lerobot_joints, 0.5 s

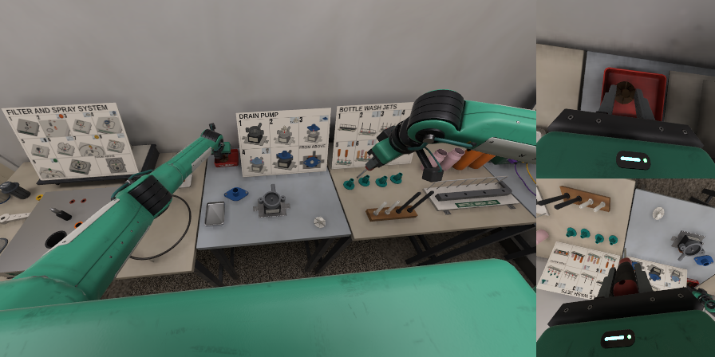R joints 108 76 -106 135 -106 81 -141, 466 -347 1216, 34 -8 -94, -33 92 -20, 33. L joints 58 7 -61 32 -138 49 25, 850 158 901, 46 -3 -89, -5 -100 0, 34. Torso joints 839. Base. Head -5 53. Camera 131 -9 1622, 60 -6 -80, -9 -100 0
{"right_j1.pos": 107.5, "right_j2.pos": 76.1, "right_j3.pos": -106.4, "right_j4.pos": 135.4, "right_j5.pos": -106.3, "right_j6.pos": 81.4, "right_j7.pos": -140.7, "right_grip.pos": 30, "left_j1.pos": 58.1, "left_j2.pos": 7.0, "left_j3.pos": -61.4, "left_j4.pos": 32.1, "left_j5.pos": -138.0, "left_j6.pos": 48.8, "left_j7.pos": 24.7, "left_grip.pos": 31, "t1.pos": 839.1, "forward.pos": 0.0, "left.pos": 0.0, "turn_left.pos": 0.0, "pan.pos": -5.4, "tilt.pos": 52.7}

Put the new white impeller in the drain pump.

{"right_j1.pos": 107.5, "right_j2.pos": 76.2, "right_j3.pos": -106.3, "right_j4.pos": 135.4, "right_j5.pos": -106.3, "right_j6.pos": 81.4, "right_j7.pos": -140.7, "right_grip.pos": 0, "left_j1.pos": 58.4, "left_j2.pos": 15.0, "left_j3.pos": -62.3, "left_j4.pos": 53.6, "left_j5.pos": -140.1, "left_j6.pos": 61.6, "left_j7.pos": 33.9, "left_grip.pos": 40, "t1.pos": 839.1, "forward.pos": 0.2, "left.pos": -0.2, "turn_left.pos": 0.0, "pan.pos": -5.5, "tilt.pos": 52.6}
